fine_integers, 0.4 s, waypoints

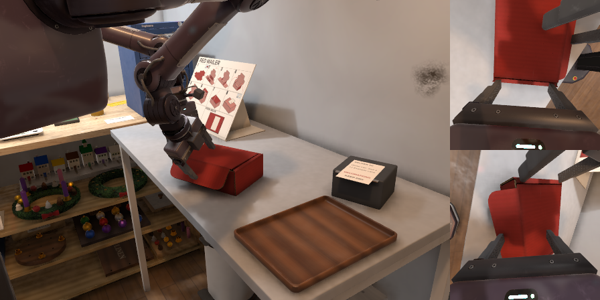R 455 -2 79, 58 -1 -82, 82 -1 58, 90. L 522 113 81, 0 -19 -98, -100 0 0, 100. Base. Camera -201 -569 441, 75 56 -36, 58 -81 -5
45476,-153,7928,18763,18575,5904,8957,52248,11260,8145,21236,-21205,2028,10004,0,0,0

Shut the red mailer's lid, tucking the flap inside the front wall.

41383,-63,10541,19702,19444,4779,8979,51882,11382,6732,21131,-21467,1897,10018,14,-7,-2
